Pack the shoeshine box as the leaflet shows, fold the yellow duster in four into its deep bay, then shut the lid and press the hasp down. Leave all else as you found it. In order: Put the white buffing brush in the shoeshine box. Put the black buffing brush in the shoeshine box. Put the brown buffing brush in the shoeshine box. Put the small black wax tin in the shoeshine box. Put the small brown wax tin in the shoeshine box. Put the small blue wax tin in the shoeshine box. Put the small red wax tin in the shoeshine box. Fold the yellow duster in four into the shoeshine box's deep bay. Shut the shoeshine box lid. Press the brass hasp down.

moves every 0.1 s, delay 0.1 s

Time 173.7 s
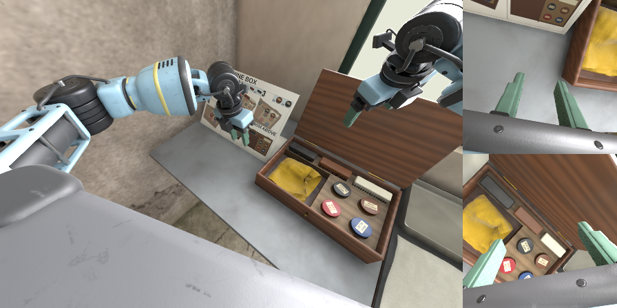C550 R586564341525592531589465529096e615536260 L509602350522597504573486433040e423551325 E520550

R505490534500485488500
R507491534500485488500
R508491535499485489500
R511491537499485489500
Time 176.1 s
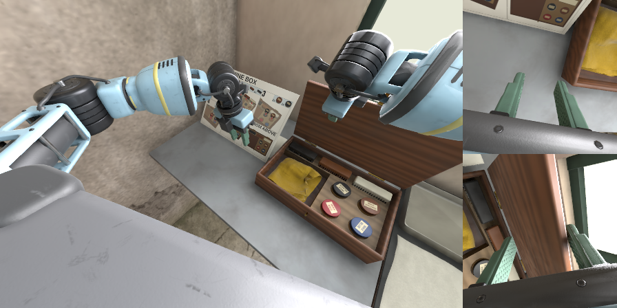C550 R574568349546571553547430554067e606534268 L509602350522597504573486433040e423551325 E520550

R471519467504500496500e496504503
R472524469505500496500e491495506
R474527472505500496500e486489508
R477532475504500496500e481492511
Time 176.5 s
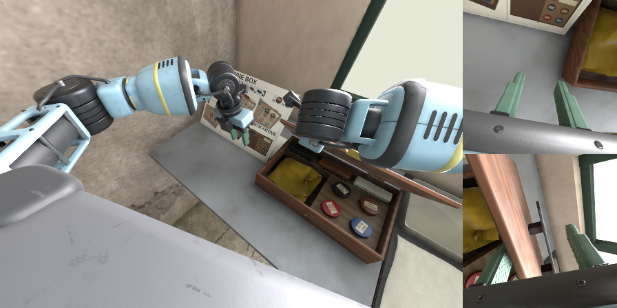C550 R562578335550564558542423548067e604534269 L509602350522598504573486433040e423551325 E520550

R481533479504500496500e478490512
R484537481503500497500e476498513
R487533485503500497500e478505512
R489530487503500498500e478506511
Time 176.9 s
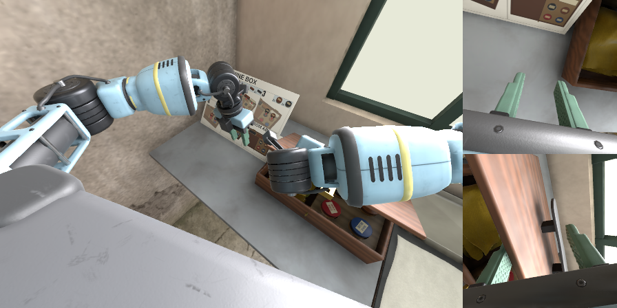C550 R555592327553558562538418544067e595532274 L509602350522598504573486433040e423551325 E520550

R490528488502500498500e480509510
R491524489501500498500e483514508
R492523490
R492519492500500500500
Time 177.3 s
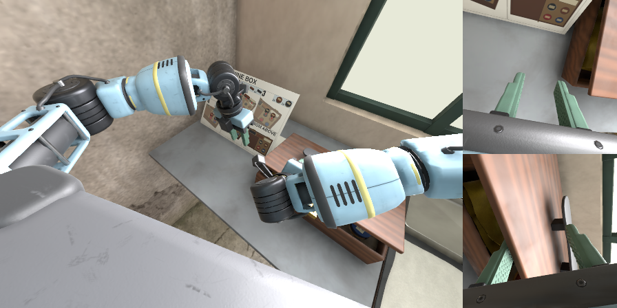C550 R551604322556553564535415540067e586536278 L509602350522598504573486433040e423551325 E520550

R492512491e490507503
R491504490e489499503
R492501491e490495503
R493502492e490496503 L501502498500500500460
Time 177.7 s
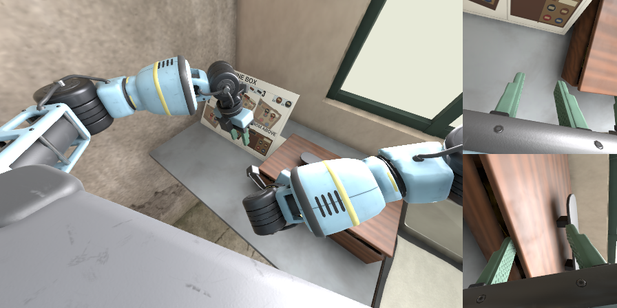C550 R547611318556553564535415540067e582540280 L509602350522597504573486433040e423551325 E520550

R494500494 L508501494
R494499493 L517502489500500499500
R494500491499500501500e495498501 L528503481499500498500
R493499490498500502500e493492502 L538503474498500496500
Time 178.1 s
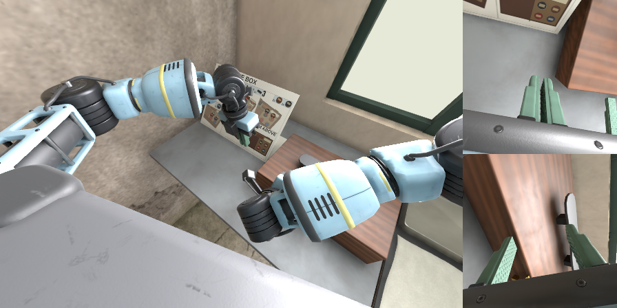C550 R545611315556553564535415540067e579539281 L514603347523597504573485433000e425551326 E520550

R492495489495500504500e497486500 L544500470498501496500
R493493487491500507460e507486497 L544499469498501496500
R496492483489501510460e518487494 L544501471499500496500
R498497477486501512460 L537511474498500496500
